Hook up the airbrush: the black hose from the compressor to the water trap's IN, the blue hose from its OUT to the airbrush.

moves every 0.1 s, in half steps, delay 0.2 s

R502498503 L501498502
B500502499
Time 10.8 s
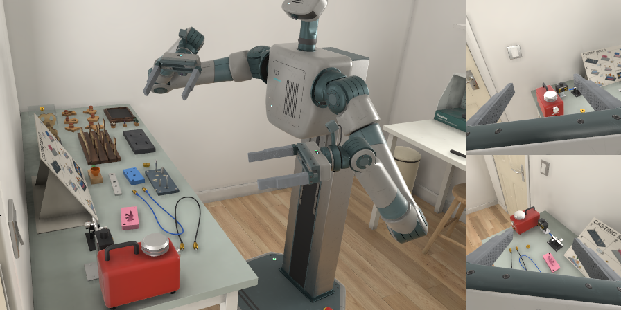C524 R449607594473554420406505535128e431623703 L517620493402516488487496599128e637672523

B499508496
B498516492
B497525487
B496533484
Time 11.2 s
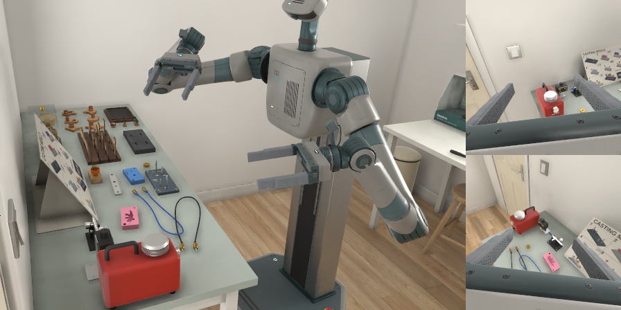C524 R450607594473554420407505535128e432623703 L517620492402516489488496599128e637672522

B495540480
B495546477
R502498499 B494552473
B494558471
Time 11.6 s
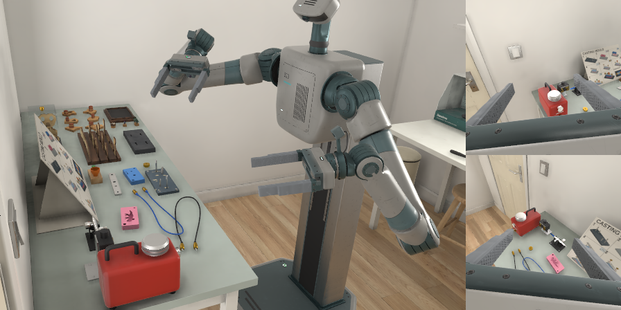C524 R457607589469554422409505540128e443623699 L518620483402516494493496600128e639672509

B493563468
B493566466
B493568465
B493570465
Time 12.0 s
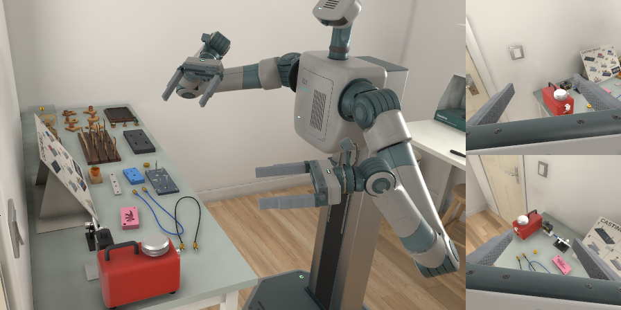C524 R467607579462554425413505548128e462623691 L519620469401516503502496600128e641672484

B493572464
B493572464
B493570464
B493568466
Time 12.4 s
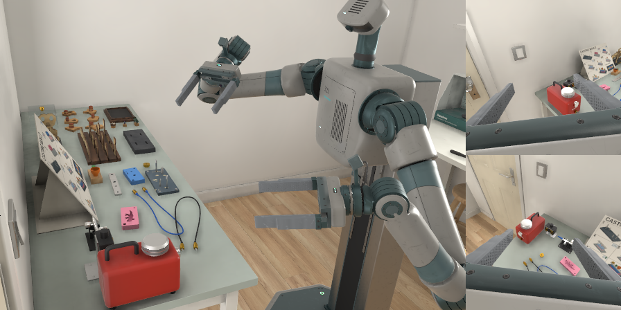C524 R478607567454554430418505557128e485623678 L518620451402516514513496599128e641672454

B493565467
B494561469
B494556471
B494550474
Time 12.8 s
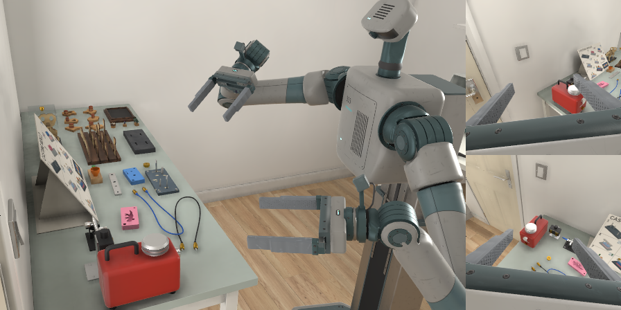C524 R487606553447554435425505565128e506623664 L515620434404516523523496597128e638672424

B495544477
B496538481
B497530485
B497522489
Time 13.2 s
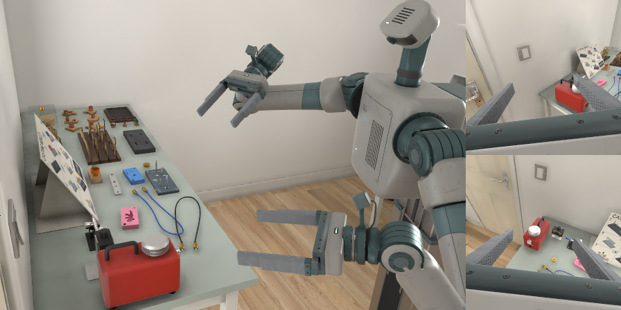C524 R493606544442554439430505571128e521623652 L512620423406516531530496595128e633672402

B498514493
B499507497
L503496505
hold
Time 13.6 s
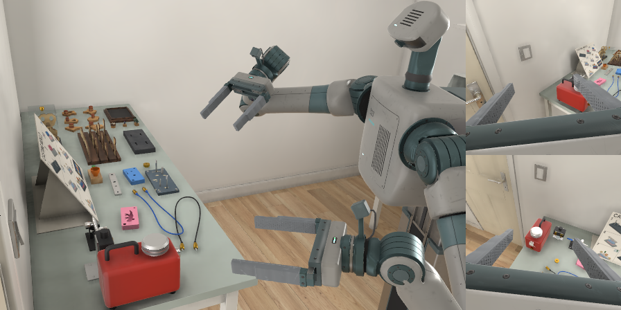C524 R495606539440554441432505573128e527623646 L510620418407516533533496594128e630672392

hold
hold
hold
hold
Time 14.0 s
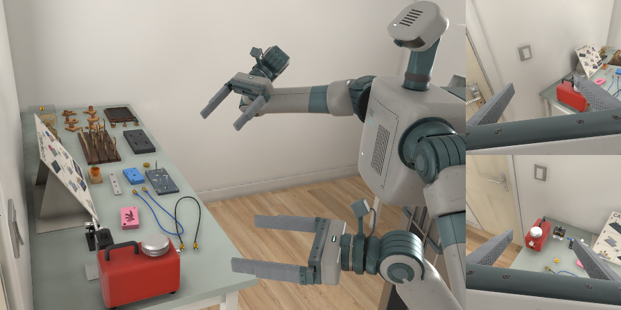C524 R495607540440554440432505573128e527623645 L510620419407516533533496594128e630672392

hold
hold
R496516505500500500476
R490538506500498500460
R482570509502490499460
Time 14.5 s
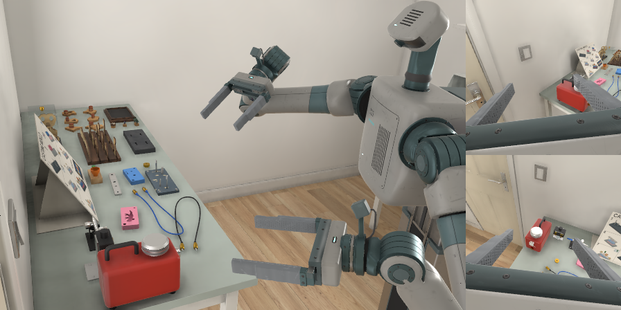C524 R495607539440554440432505573128e527623645 L510620418407516533533496594128e630672392

R476594510505482497464
R471614514507474496500
R469624515507470496476
R469630515510468496500
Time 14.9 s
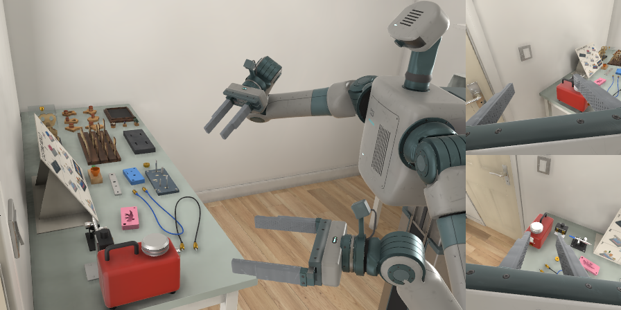C524 R491618540445556438427505569055e533630649 L510620418407516533533496594128e630672392

R469630515510468496500
R468630513510468496500
R466630514508468497500
R467630516509468499500
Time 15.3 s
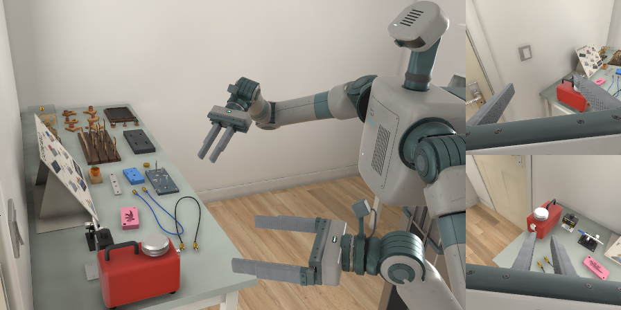C524 R486640542459560432416504554031e543640655 L510620418407516533533496594128e630672392

R467630516509468499500
R467630516512466500500
R469630515512466500500
R470630512512468500500
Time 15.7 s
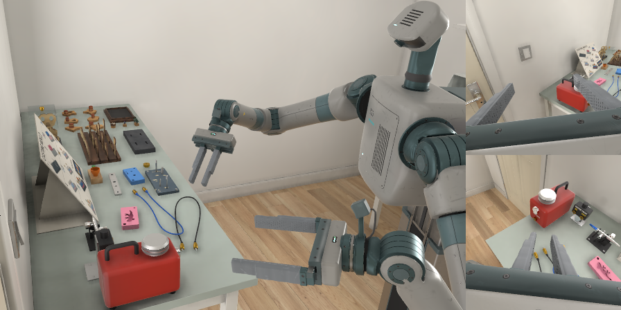C524 R480662545473564429407503538031e548646656 L510620418407516533533496594128e630672392

R472626508510470501500
R476612503508474502500
R481596496507478503500
R487572491506486501500
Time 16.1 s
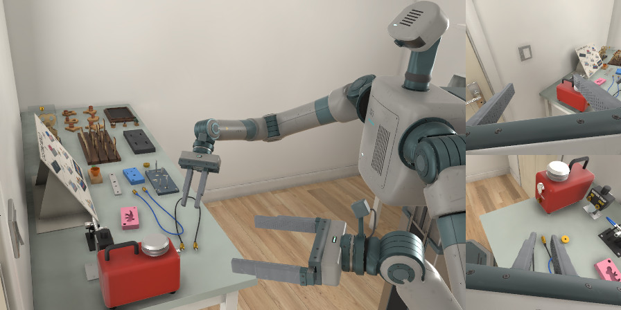C524 R474683546486569429402501520031e547651651 L510620418407516533533496594128e630672392

R494548487
R499526491
hold
hold
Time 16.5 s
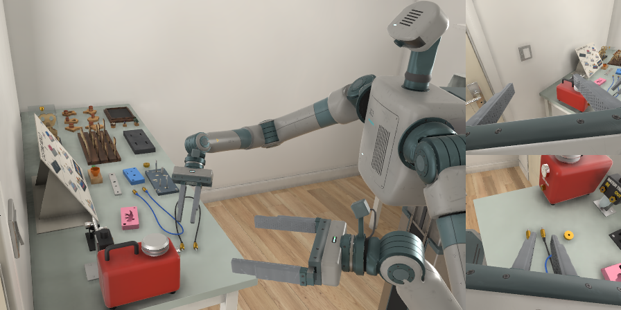C524 R472695545492570429401500512031e545655645 L510620418407516533533496594128e630672392

hold
R501498502
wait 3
R502496503
hold
hold
R503496501
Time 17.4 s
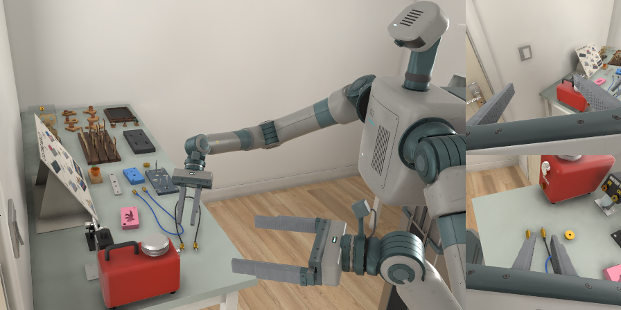C524 R472696544491571430401500512031e545655644 L510620418407516533533496594128e630672392

hold
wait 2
R499508491500498500500
R497518480
R494530468500496500500
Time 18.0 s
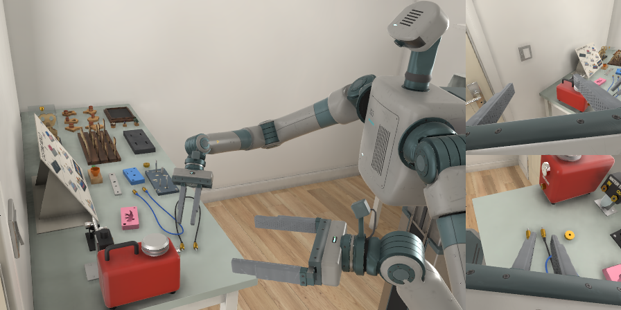C524 R472696545491571430401500512031e545655644 L510620418407516533533496594128e630672392

R493534462500496500500
R494538461501496502500
R495536465501496502500
R497536473
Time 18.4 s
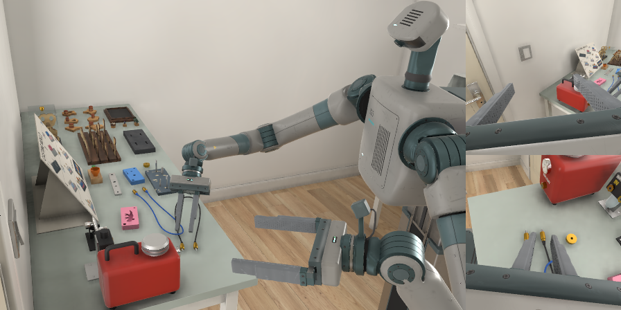C524 R471701539493571430401501510031e543657640 L510620418407516533533496594128e630672392

R499532479
R500528486
R501524490
R501518494
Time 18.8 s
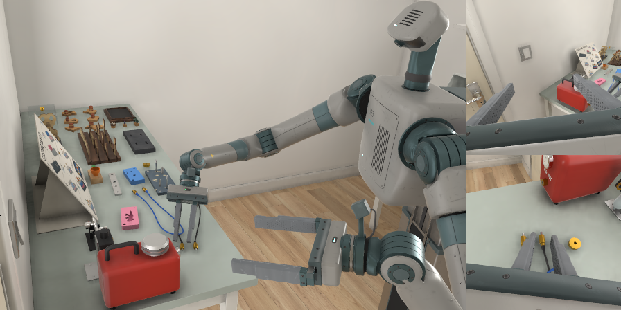C524 R470707535494571430400500508031e542660635 L510620418407516533533496594128e630672392

R502514496
hold
hold
hold
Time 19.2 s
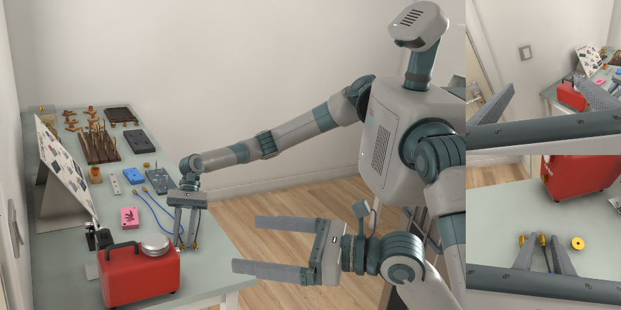C524 R470710534494571430400500509031e542661633 L510620418407516533533496594128e630672392

R503504501500500500469
hold
hold
hold
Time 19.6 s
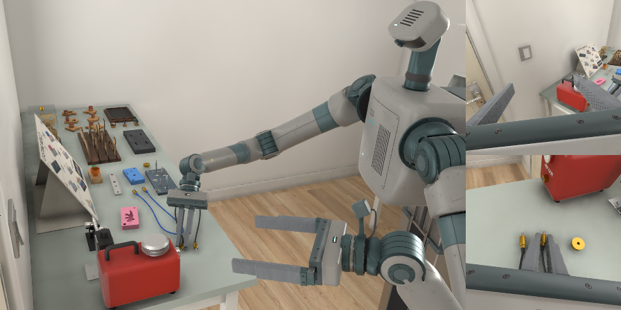C524 R470710534494571430400500508012e542661633 L511620418407516533533496594128e630672392

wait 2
R500490500500502500500
R499476498499506498500
R495462496500514496500
R489452493499522491500
R482450486497530488500
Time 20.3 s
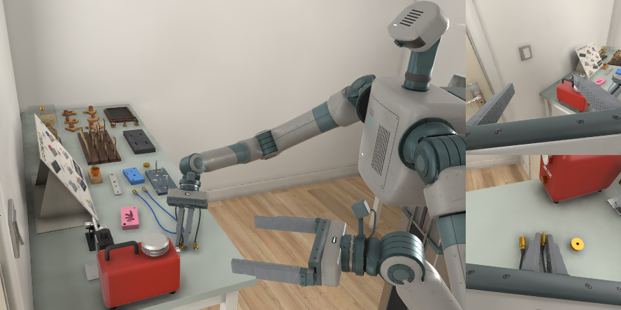C524 R470708533493571430401501510012e542661633 L510620418407516533533496594128e630672392

R472450478496536486500
R465454470495540484500
R458456467495542484500
R457460466493544485500
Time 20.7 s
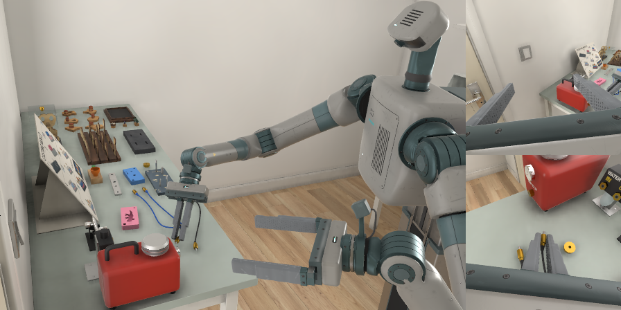C524 R466701531486571430404508527012e540659633 L511620418407516533533496594128e630672392

R456462464492544486500
R455464462492544486500
R453466463490544488500
R452468461490544488500
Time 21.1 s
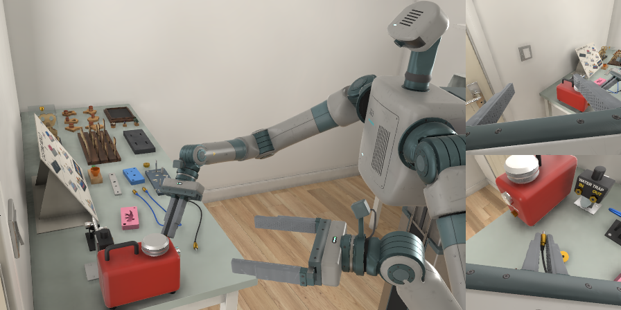C524 R459694524475570433415517549012e537659629 L510620418407516533533496594128e630672392

R452472461488544489500
R451474463488544489500
R451476463488544489500
R449482464486544490500
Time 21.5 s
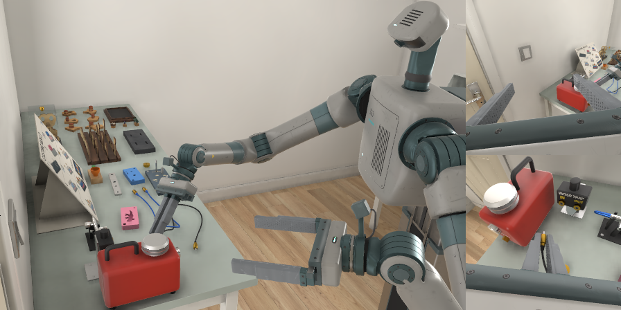C524 R451690518464568436431527567012e534660621 L510620418407516533533496594128e630672392

R450490465487542491500
R454500472487538494500
R462510477490532495500
R472518485491524496500
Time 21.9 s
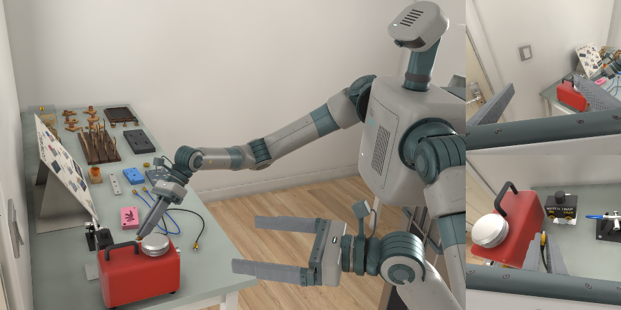C524 R442687512454566441451536579012e532662611 L510620418407516533533496594128e630672392

R478518490
R488514496
hold
R501502502500502500500
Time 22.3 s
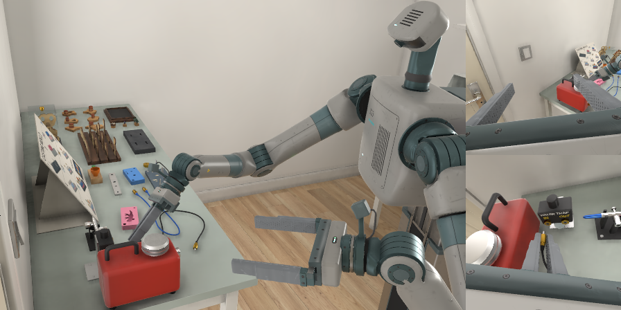C524 R437690509448565444462541583012e533665604 L510620418407516533533496594128e630672392

hold
hold
hold
R494500501
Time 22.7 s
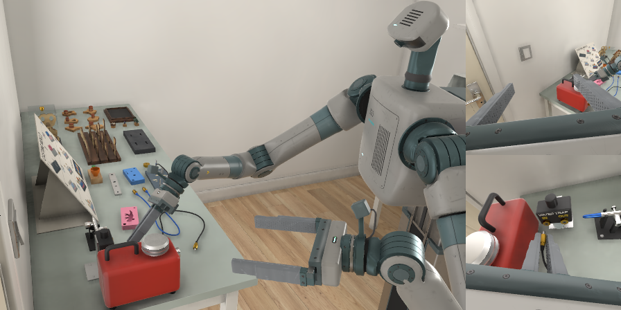C524 R437691509447565445463541583012e533665603 L510620418407516533533496594128e630672392

R486502500500498500500
R482502497
R482500495
R484498493
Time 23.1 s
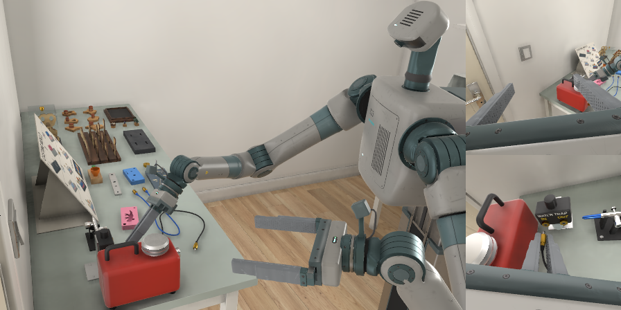C524 R435692508447565445463541583012e532665602 L510620418407516533533496594128e630672392

R487498494
R488498496
R489498497
R489496497
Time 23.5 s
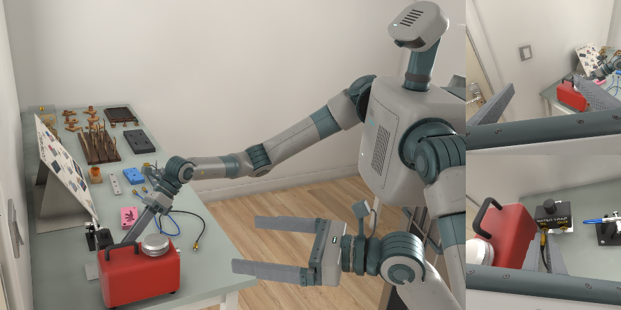C524 R432692507448565445462541583012e531663600 L510620418407516533533496594128e630672392

R488496496
R485494495
R481494493
R479492489
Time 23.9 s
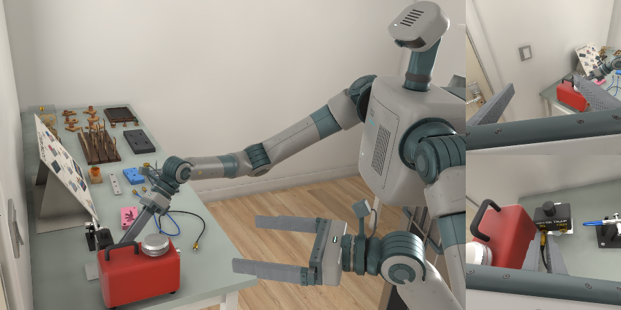C524 R431692507449566445462541583012e530662599 L511620418407516533533496594128e630672392

R476492489
R475492487
R473492486
R471492488
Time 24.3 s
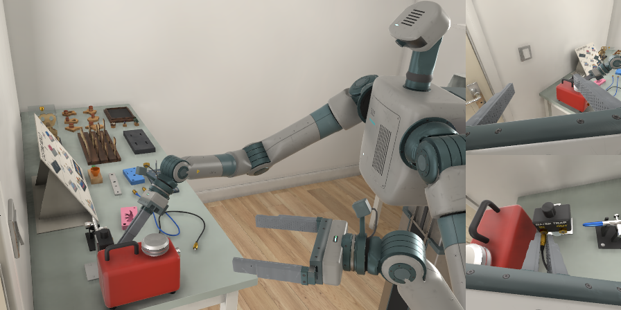C524 R430692506450567445463540583012e528660597 L511620419407516533533496594128e630672392

hold
R476492489
hold
hold
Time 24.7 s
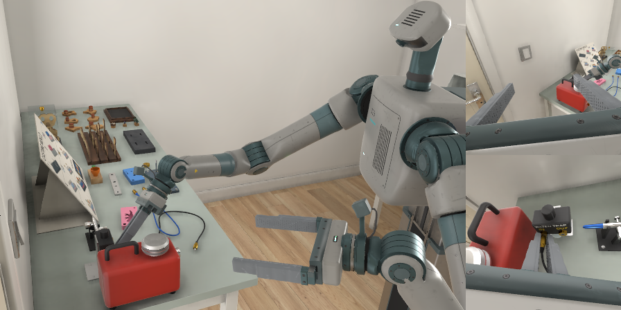C524 R429692506450567445463541583012e527659596 L511620419407516533533496594128e630672392

hold
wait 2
R493494497
R504496502497502507516
R507496503
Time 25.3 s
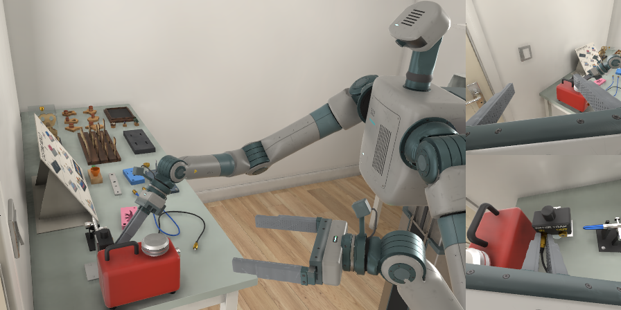C524 R428692506450567445463540583012e527659596 L511620419407516533533496594128e630672392

hold
R508498505
hold
R508500505501498494500
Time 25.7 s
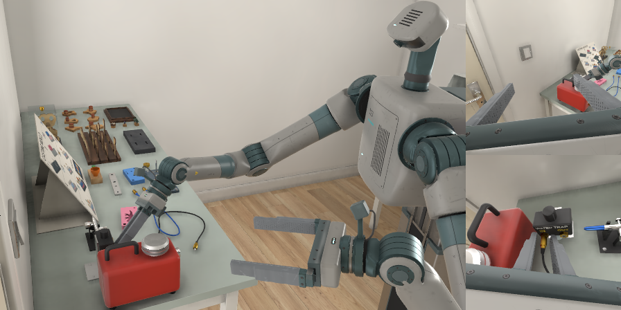C524 R428692505448565445462540583028e528661597 L510620418407516533533496594128e630672392

R509502504504494488500
R517504504510490478500
R522506505512486471500
R527506509516482466500
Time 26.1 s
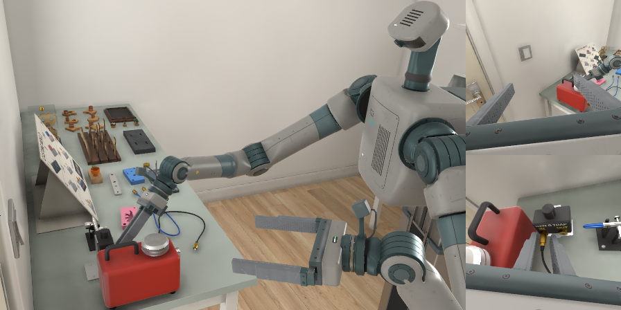C524 R430692506450567445462541583028e528660597 L511620418407516533533496594128e630672392

R528508511517480463500
R530506510519480462500
R530504510517482463500
R527502509513486468500
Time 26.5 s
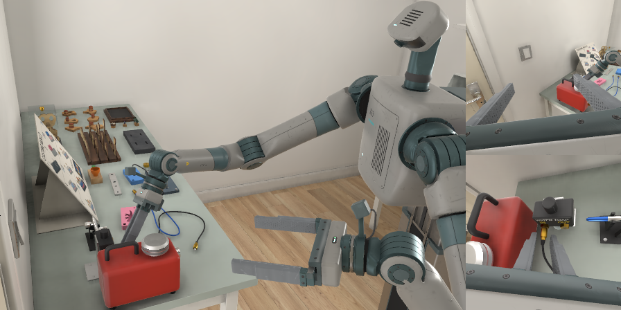C524 R433694507468578447462541583028e522652594 L510620418407516533533496594128e630672392

R521500508511488476500
hold
R508496505503496493500
hold
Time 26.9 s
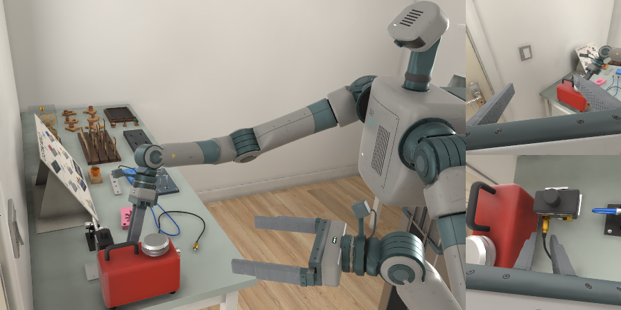C524 R437695508488587452462541583028e517643587 L510620418407516533533496594128e631672392

R502498503500500500472
hold
hold
hold
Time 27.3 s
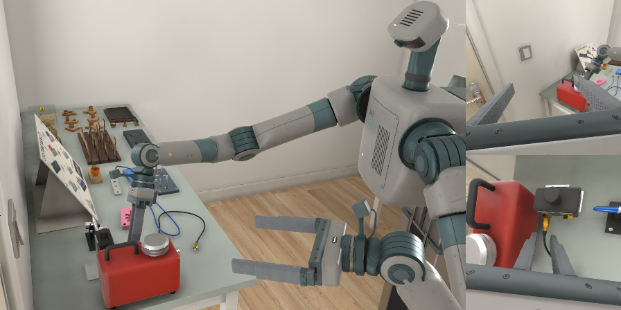C524 R438695508491588453462541583026e516641585 L510620418407516533533496594128e631672392

hold
R499498498
R493496497
R490496495
R484494493
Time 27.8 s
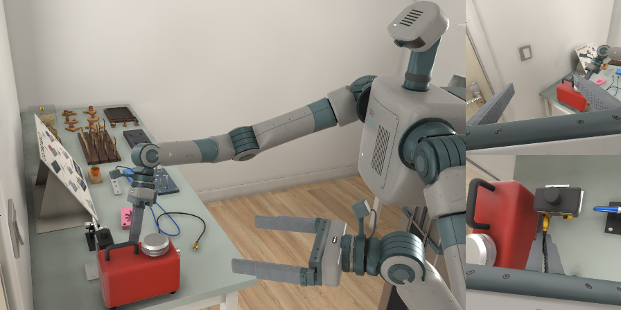C524 R438695508491588453462541583005e516641585 L510620418407516533533496594128e630672392

R479494489
R474492488
R470492486
R467492485
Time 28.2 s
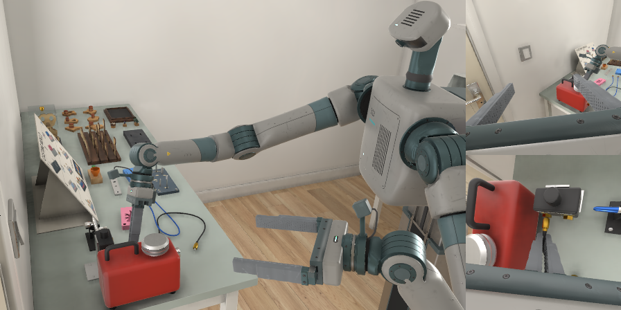C524 R438695508493588454462541583005e515639582 L511620419407516533533496594128e630672392

R466492484497504507500
R466490484
hold
hold
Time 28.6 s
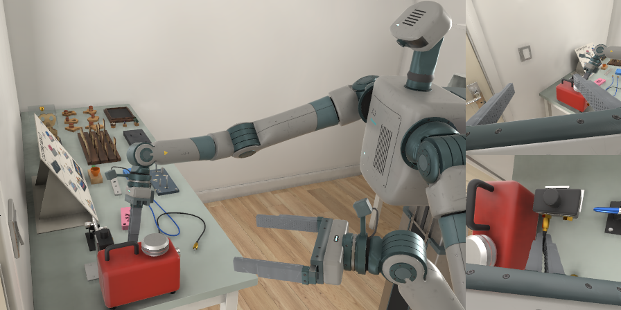C524 R437695508495589455462541583005e514636579 L511620419407516533533496594128e630672392

hold
R466490484
hold
hold
